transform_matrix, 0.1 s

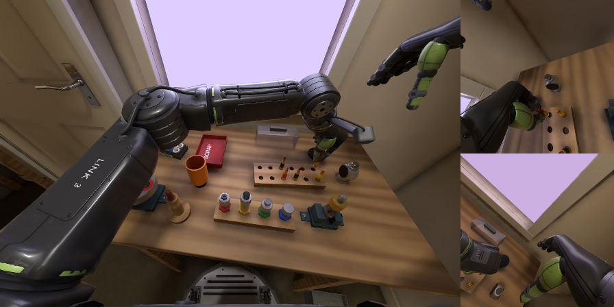R 440 -360 264, 0 0 -100, 100 0 0, 96, tips 15 -12 123, 21 106 124, 4 106 125, -13 107 122, -28 104 102. L 409 -267 81, -1 0 -100, -39 92 0, 0, tips 15 -36 125, 16 -58 125, 7 -44 70, -9 -41 62, -21 -39 56. Camera 103 -3 411, 70 0 -72, 0 -100 0
right matrix: 0.001 1.000 -0.003 0.440 1.000 -0.001 0.001 -0.360 0.001 -0.003 -1.000 0.264; gripper: 0.096; thumb: 0.015 -0.012 0.123; index: 0.021 0.106 0.124; middle: 0.004 0.106 0.125; ring: -0.013 0.107 0.122; little: -0.028 0.104 0.102
left matrix: -0.921 -0.390 -0.010 0.409 -0.390 0.921 -0.002 -0.267 0.010 0.002 -1.000 0.081; gripper: 0.000; thumb: 0.015 -0.036 0.125; index: 0.016 -0.058 0.125; middle: 0.007 -0.044 0.070; ring: -0.009 -0.041 0.062; little: -0.021 -0.039 0.056

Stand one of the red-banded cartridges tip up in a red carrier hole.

right matrix: 0.000 1.000 -0.002 0.440 1.000 0.000 0.000 -0.360 0.000 -0.002 -1.000 0.264
left matrix: -0.921 -0.389 -0.010 0.412 -0.389 0.921 -0.002 -0.257 0.010 0.002 -1.000 0.109; thumb: 0.015 -0.042 0.123; index: 0.017 -0.053 0.124; middle: 0.007 -0.044 0.068; ring: -0.010 -0.041 0.061; little: -0.021 -0.040 0.056
